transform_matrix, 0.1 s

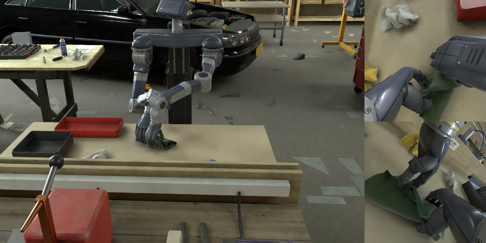R 483 -138 838, 0 0 -100, 92 -40 0, 49, tips 15 14 124, 21 79 125, 4 78 125, -13 73 122, -28 74 109. L 546 -71 856, -38 37 -85, -49 70 53, 35, tips 16 -25 123, 23 -75 125, 6 -75 124, -10 -40 64, -21 -39 57. Base. Camera 2179 155 1744, -90 -6 -43, -6 100 -1
right matrix: 0.401 0.916 -0.003 0.483 0.916 -0.401 0.002 -0.138 0.001 -0.003 -1.000 0.838; gripper: 0.049; thumb: 0.015 0.014 0.124; index: 0.021 0.079 0.125; middle: 0.004 0.078 0.125; ring: -0.013 0.073 0.122; little: -0.028 0.074 0.109
left matrix: -0.784 -0.489 -0.384 0.546 -0.615 0.697 0.369 -0.071 0.087 0.525 -0.847 0.856; gripper: 0.035; thumb: 0.016 -0.025 0.123; index: 0.023 -0.075 0.125; middle: 0.006 -0.075 0.124; ring: -0.010 -0.040 0.064; little: -0.021 -0.039 0.057
base: 0.000 0.000 0.000

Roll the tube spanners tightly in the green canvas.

right matrix: 0.401 0.916 -0.003 0.483 0.916 -0.401 0.002 -0.138 0.001 -0.004 -1.000 0.837; gripper: 0.046; thumb: 0.015 0.016 0.124; index: 0.021 0.077 0.124; middle: 0.004 0.077 0.125; little: -0.028 0.075 0.109
left matrix: -0.803 -0.453 -0.387 0.543 -0.590 0.696 0.409 -0.070 0.084 0.557 -0.827 0.856; gripper: 0.025; thumb: 0.016 -0.028 0.123; index: 0.023 -0.069 0.125; middle: 0.006 -0.069 0.125; ring: -0.010 -0.040 0.061; little: -0.020 -0.039 0.054
